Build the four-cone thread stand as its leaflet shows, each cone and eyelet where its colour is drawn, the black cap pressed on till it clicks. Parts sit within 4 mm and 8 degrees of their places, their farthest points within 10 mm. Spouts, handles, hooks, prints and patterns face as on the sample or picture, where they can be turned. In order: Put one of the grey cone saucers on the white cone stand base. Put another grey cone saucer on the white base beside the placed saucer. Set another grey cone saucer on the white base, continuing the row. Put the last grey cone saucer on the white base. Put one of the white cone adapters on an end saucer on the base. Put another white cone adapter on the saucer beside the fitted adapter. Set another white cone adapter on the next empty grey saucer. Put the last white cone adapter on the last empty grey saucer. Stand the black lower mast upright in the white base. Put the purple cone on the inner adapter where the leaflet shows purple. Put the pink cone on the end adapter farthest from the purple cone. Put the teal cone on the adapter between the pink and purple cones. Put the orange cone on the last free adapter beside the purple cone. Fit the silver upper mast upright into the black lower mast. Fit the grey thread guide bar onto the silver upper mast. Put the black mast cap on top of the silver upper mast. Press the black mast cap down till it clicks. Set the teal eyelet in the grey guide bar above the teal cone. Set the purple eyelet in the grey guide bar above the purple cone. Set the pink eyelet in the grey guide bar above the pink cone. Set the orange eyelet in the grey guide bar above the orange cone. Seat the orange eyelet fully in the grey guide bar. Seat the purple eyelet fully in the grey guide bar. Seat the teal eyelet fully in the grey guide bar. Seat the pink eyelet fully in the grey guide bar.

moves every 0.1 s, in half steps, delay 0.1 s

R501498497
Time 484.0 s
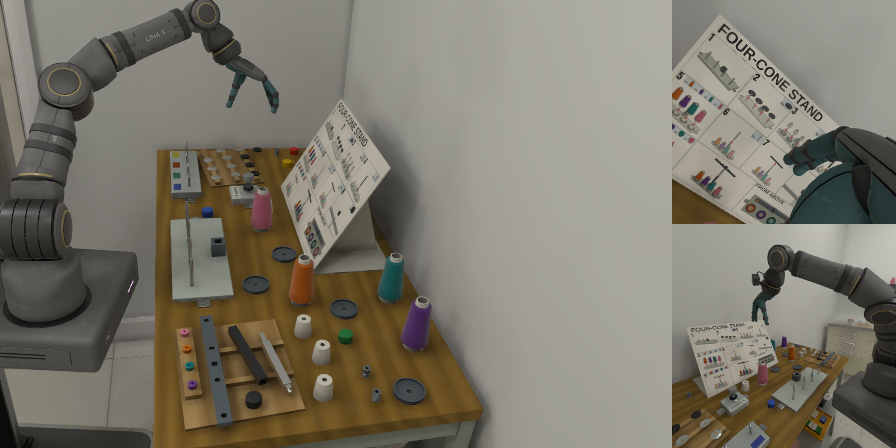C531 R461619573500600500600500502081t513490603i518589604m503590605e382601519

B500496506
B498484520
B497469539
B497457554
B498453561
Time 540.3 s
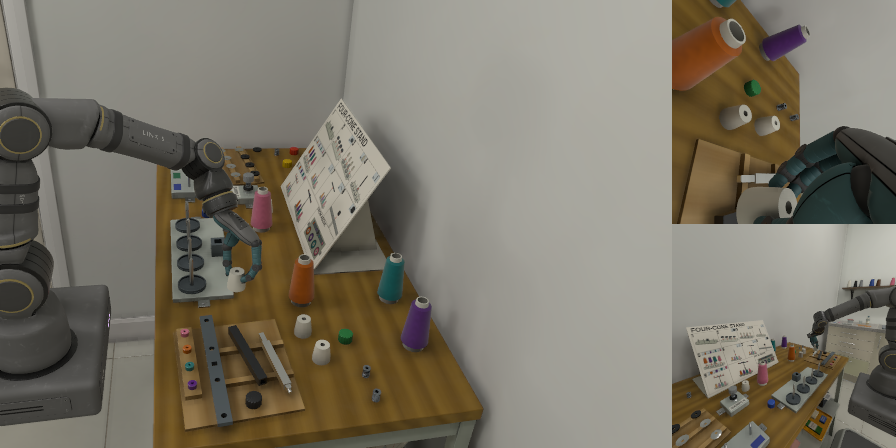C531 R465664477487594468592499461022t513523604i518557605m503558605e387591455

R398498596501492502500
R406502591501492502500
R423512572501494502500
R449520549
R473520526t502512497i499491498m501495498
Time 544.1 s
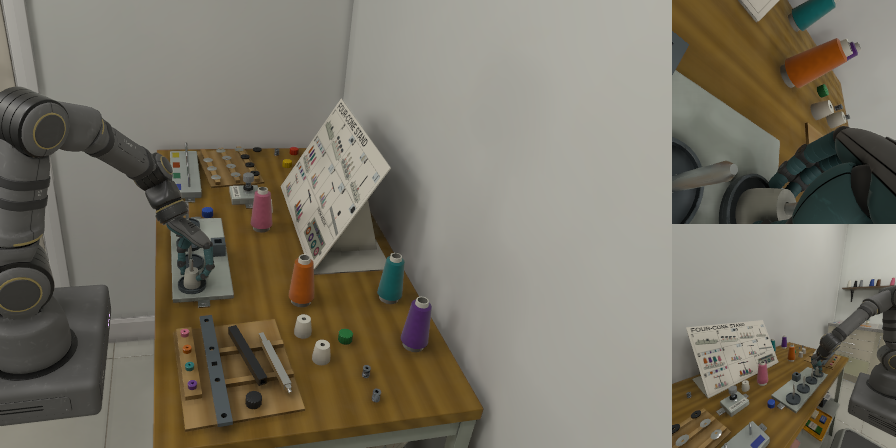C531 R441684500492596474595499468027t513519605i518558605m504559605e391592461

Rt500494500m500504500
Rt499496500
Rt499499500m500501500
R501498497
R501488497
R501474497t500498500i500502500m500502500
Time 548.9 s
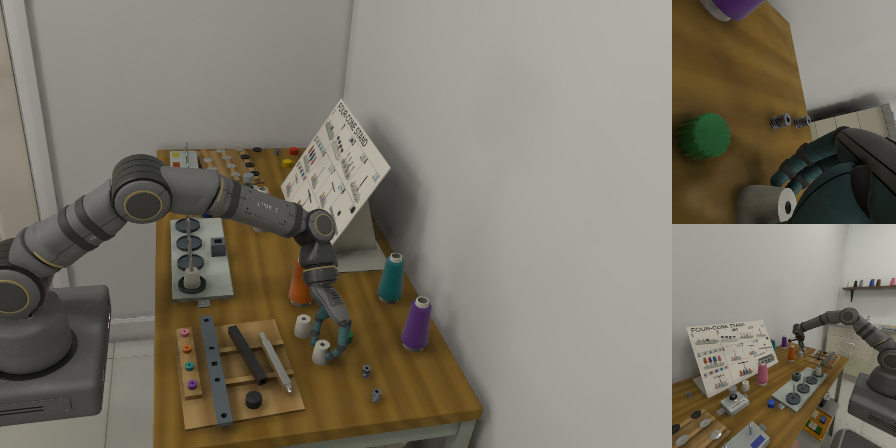C531 R509688456475594476569500428027t513520605i518559606m503559605e431615460

Rt501515495i499491497m500497498
Rt501519495i499488497m500494498
Rt501516495i500488497
R500492500i500488497m500494499
R500482500t501516495
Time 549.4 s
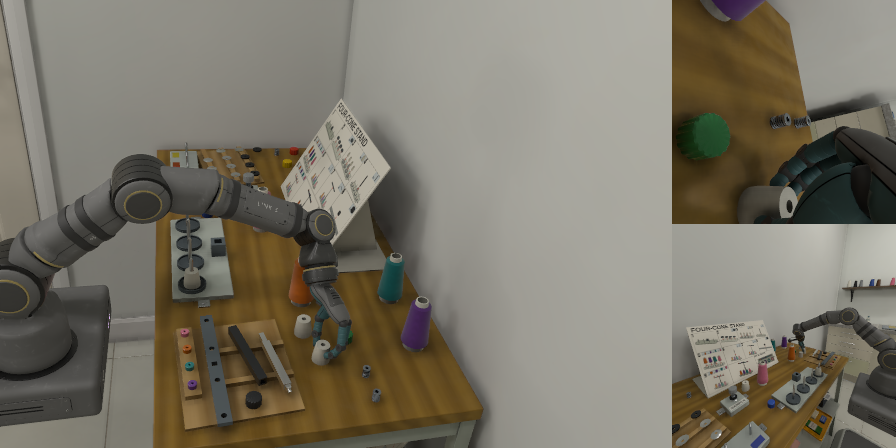C531 R509687456475594476569500428023t513523604i518558605m503559605e431615460

R497460502502498499500
R493436504502492499500m501494498
R481418515500484500500
R464412529500478500500
R443420550500474500500e433438491
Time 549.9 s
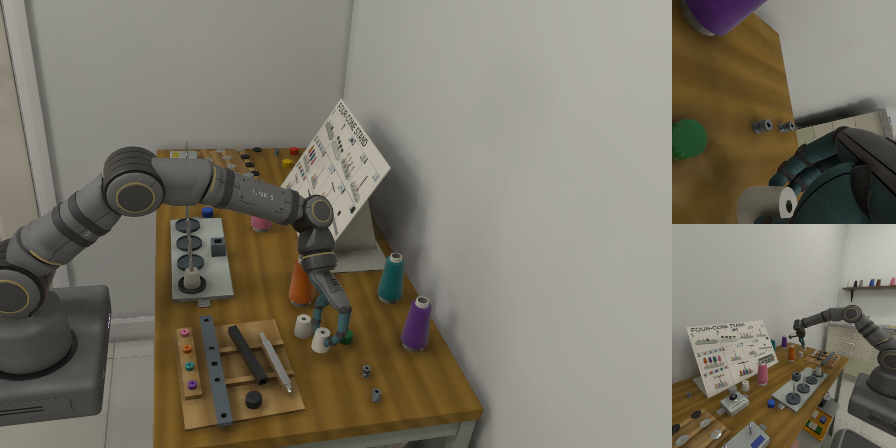C531 R508679457476594476572500430022t513523604i518557605m503559605e427611459

R424434565500472500500
R410454577500470500500
R401470582498472501500
R399484586499474503500
R397490587501476502500
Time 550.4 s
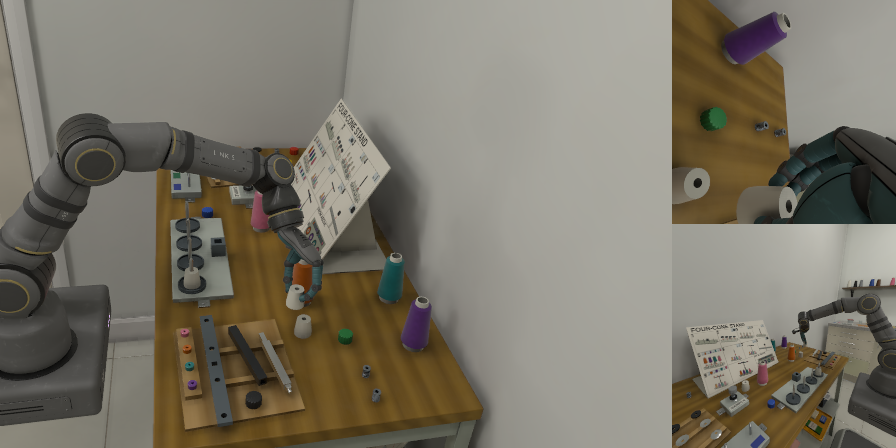C531 R493666470482594471584499447022t513523604i518557605m504559605e412599458

R397494587501476502500
R397494587501476502500
R397494587501476502500
R397494587501476502500
R397494587500476500500
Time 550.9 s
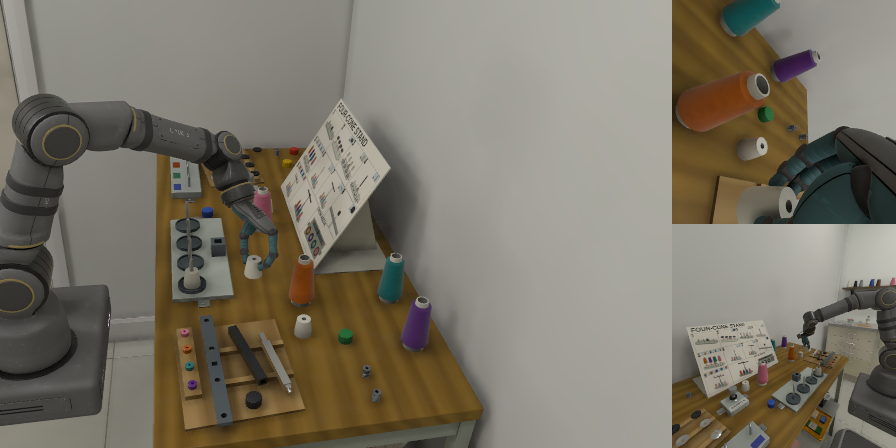C531 R471664488487594468593500463022t513523604i518557605m504559605e398593459

R397494587500476500500t503516495
R397494587500476500500
R397494587501476502500
R403498581501476502500
R413506574501478502500
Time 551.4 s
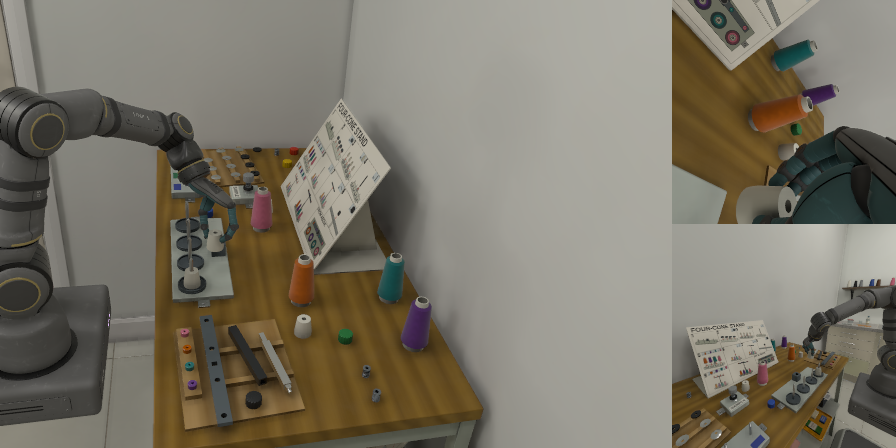C531 R450663507494594466598499480022t514523604i518557605m504558605e391592461

R432514558501480502500
R455520539499486503500
R477518520501490502500
hold
hold
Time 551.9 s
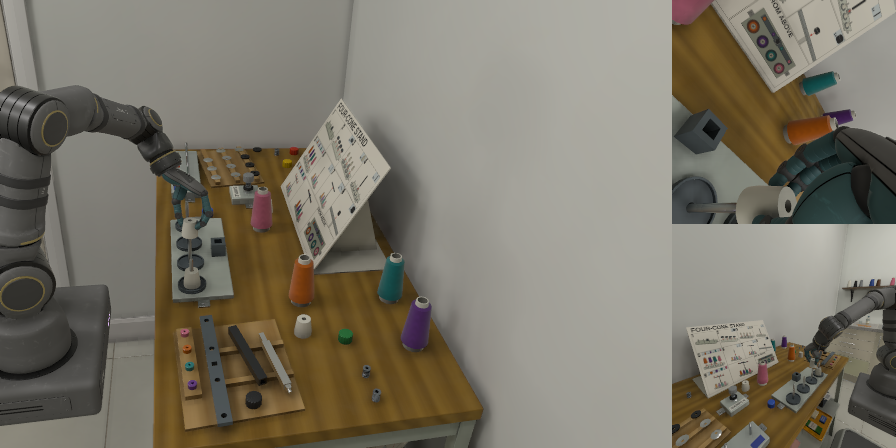C531 R436666518497594466600500492022t514523604i518557605m504558605e391592463

R501500497500500500500
hold
Rt500516495
R502500499
hold
hold
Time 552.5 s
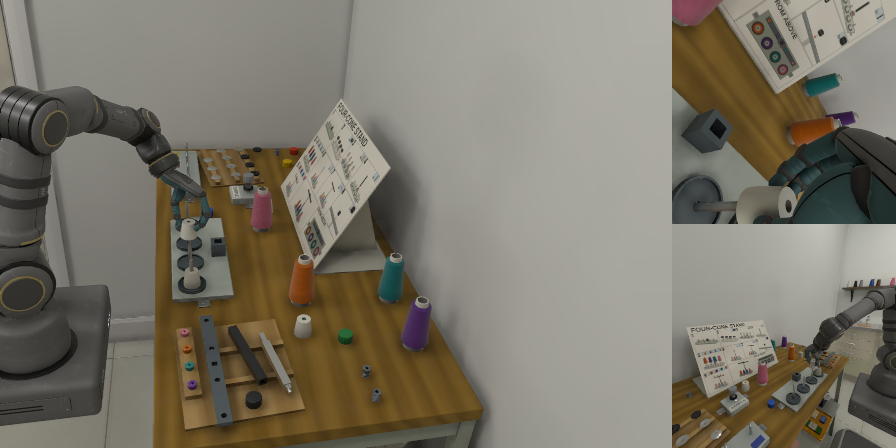C531 R436666519498594466600500493022t513523604i518557605m504558605e390592463

R502500499503500498500
R502500499505500497500
R502502499506500494500
R502504499
R502506499503500498500
R502510499
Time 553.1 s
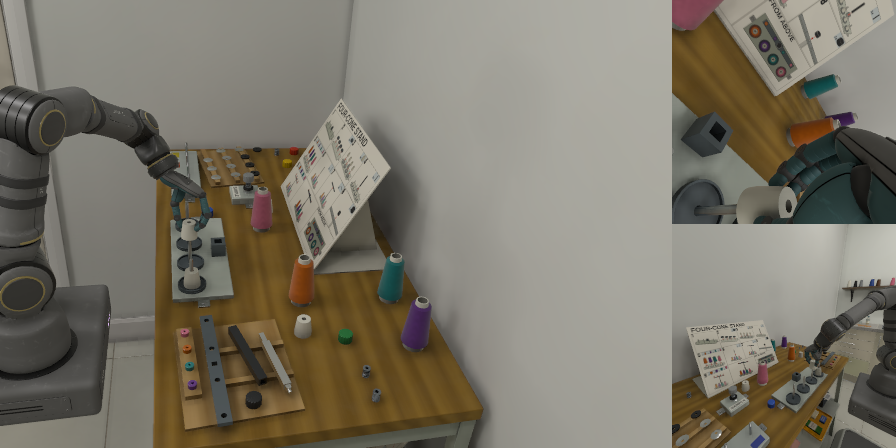C531 R436667519500595468600498493022t513523604i518557605m504558605e390592463

R501512497502500499500
R501518497
R501522497
R502534499
R502548499
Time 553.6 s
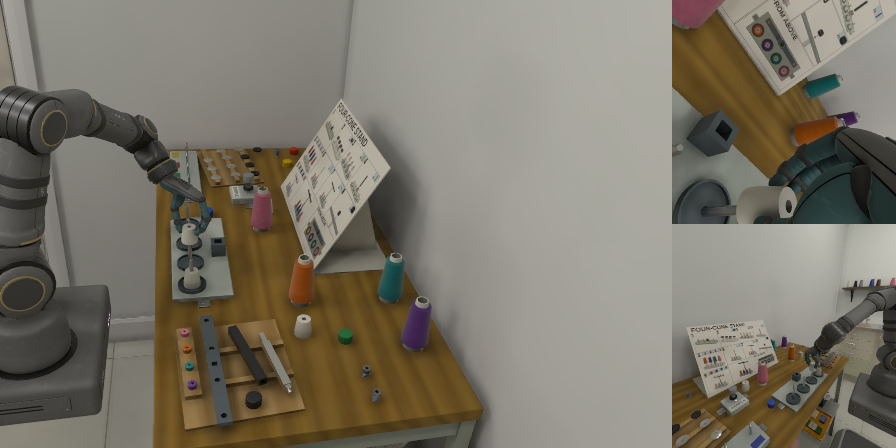C531 R436670519501595469600497493022t513523604i518557605m504558605e390592463

R502558499
R502560499
R502550499
R502538499
R501522497
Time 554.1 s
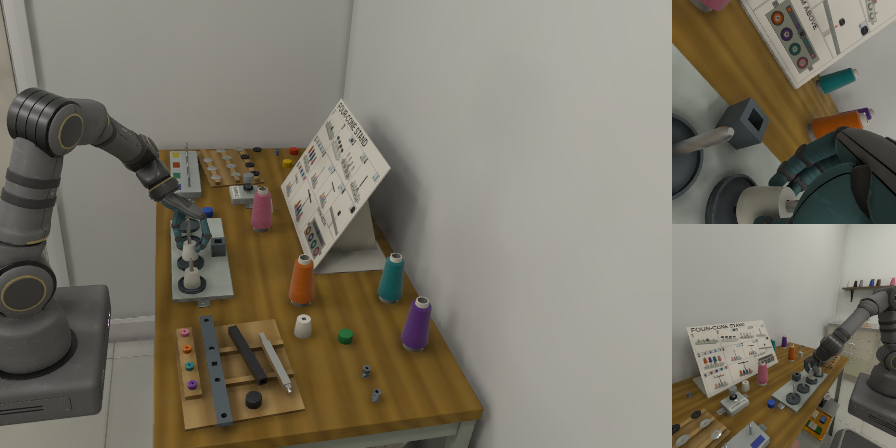C531 R436681519501595469600497493022t513523604i518557605m504558605e395594467

R502510499
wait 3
Rt501508498i499494498m500497499
Rt501500500i500499500m500499500
Rt500499500i500501500m500501500
Rt500499500i500502500m500502500
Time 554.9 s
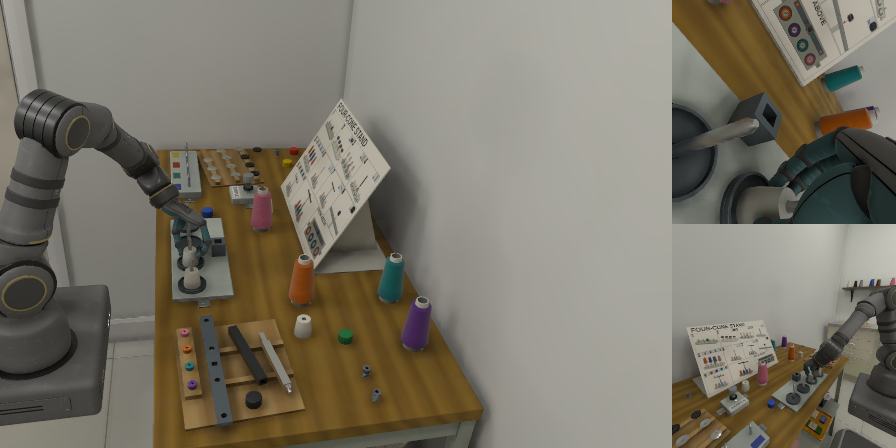C531 R436684519501595469600497493024t513521604i518558605m503559605e396595469

Rt500499500i500502500m500503500
Rt500498500i500503500m500503500
Rt500494500i500505500m500504500
hold
hold
hold
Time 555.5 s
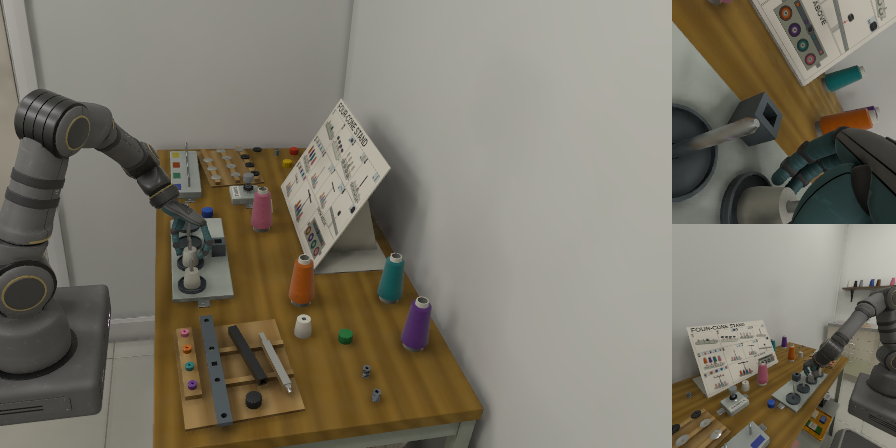C531 R436684519501595469600497493036t513516604i518564605m503564605e397595469

R501492497
R501482497
R503462496501502502500t500496500i499504500m500504500
R505440497503504501500
R518426488506508499500
R534424474508512498500
